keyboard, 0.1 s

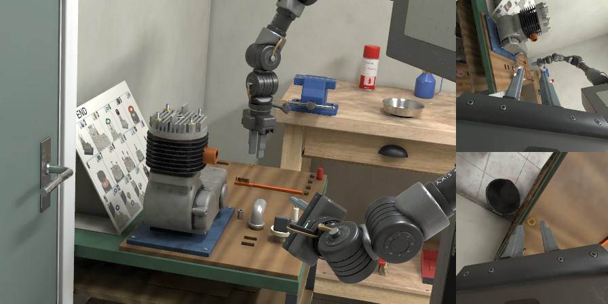R 137 686 2147, 1 100 0, 54 0 -84, 30. L 152 512 1263, -35 9 93, 47 -84 26, 30. Base. Camera 1542, 2 31 95, 100 -8 0

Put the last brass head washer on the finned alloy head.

R> w1
